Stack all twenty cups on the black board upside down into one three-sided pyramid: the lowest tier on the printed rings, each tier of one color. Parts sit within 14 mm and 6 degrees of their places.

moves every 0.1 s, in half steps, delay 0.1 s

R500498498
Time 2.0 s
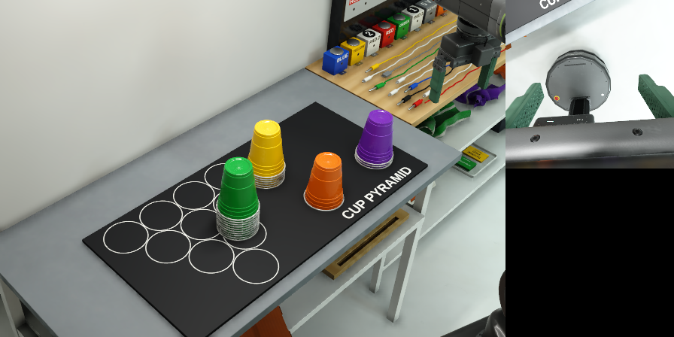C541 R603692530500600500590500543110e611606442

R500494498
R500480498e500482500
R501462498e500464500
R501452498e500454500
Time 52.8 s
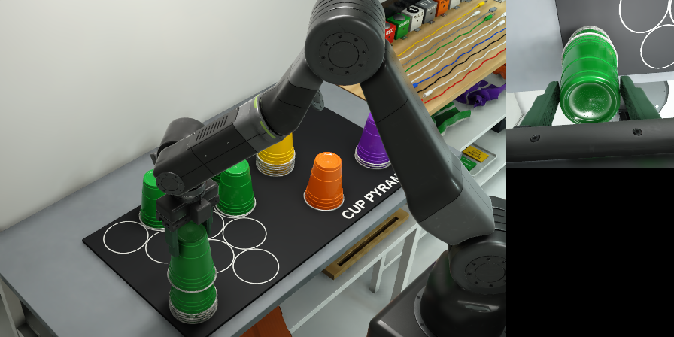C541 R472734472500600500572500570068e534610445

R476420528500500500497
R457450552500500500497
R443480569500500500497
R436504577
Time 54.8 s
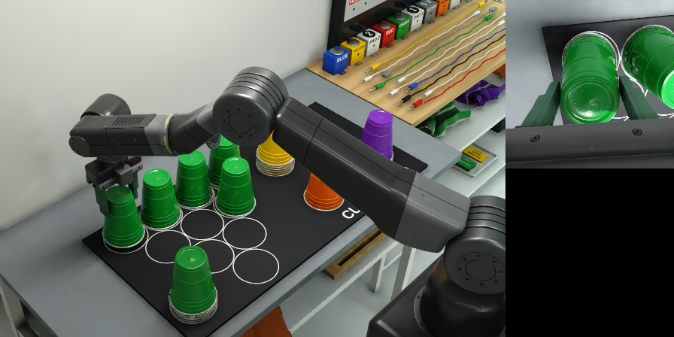C541 R430761520500600500572500570066e500661473

hold
R502508500
R502518500
R502516500
R502506500500500500520
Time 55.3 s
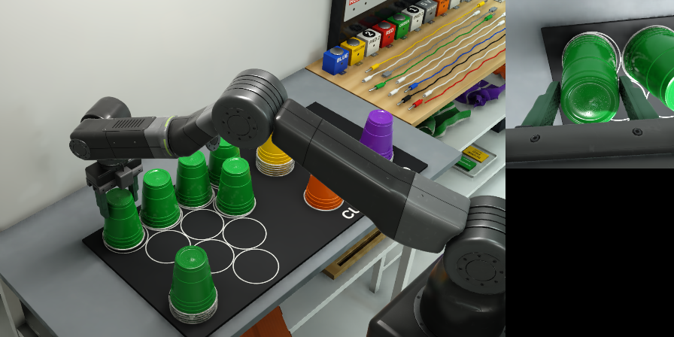C541 R430763520500600500572500570066e499663474

R504500499
hold
hold
hold
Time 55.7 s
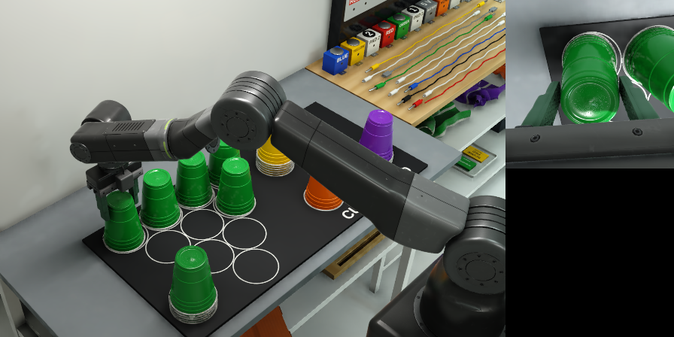C541 R430764520500600500572500570086e499663474

hold
R502496500
R507480494
R515462486
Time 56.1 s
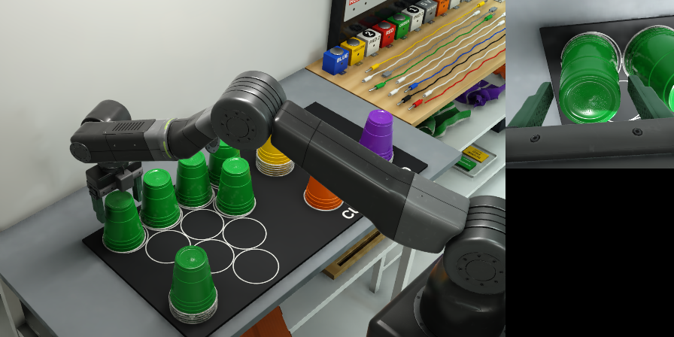C541 R430763519500600500572500570086e500662473

R531452468
R546452450500500500497
R557458437
R564466431
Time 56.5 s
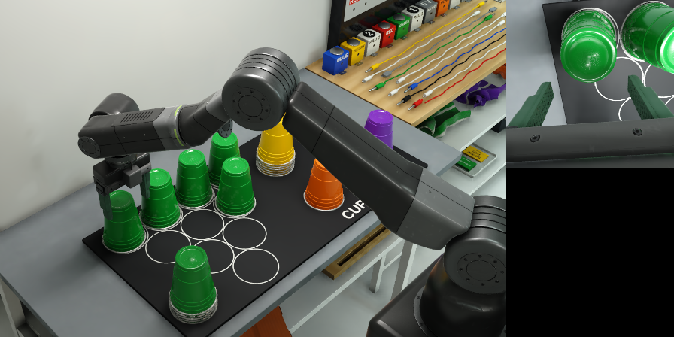C541 R439753510500600500572500570086e506645467

R565472429
R567476426498500499497
R567480426
R567482426
